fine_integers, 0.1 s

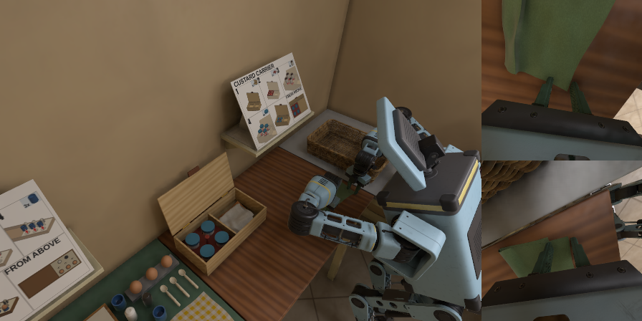R 380 -142 18, 3 1 -100, -98 21 -3, 35. L 423 89 13, 3 -1 -100, -100 0 -3, 33. Base. Camera 84 1054 1141, 51 -57 -65, -75 -67 0
38047,-14243,1751,-19606,24172,-232,3471,42344,8914,1283,-22138,22032,-431,3337,0,0,0

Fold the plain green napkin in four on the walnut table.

38067,-14285,1645,-19607,24168,-217,3471,42350,8910,983,-22133,22018,-484,3344,-7,-24,-5
